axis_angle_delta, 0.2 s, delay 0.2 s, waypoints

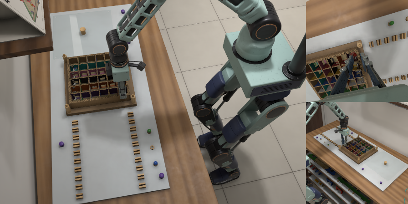R 540 -23 88, 1 0 -100, 5 100 0, 28. Base. Camera 602 793 1231, -12 -54 -83, -97 22 0

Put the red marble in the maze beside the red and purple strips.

position: 0.0 0.7 -0.8; rotation: -0.73 0.19 0.65 0.6
base: 0.0 0.0 0.0
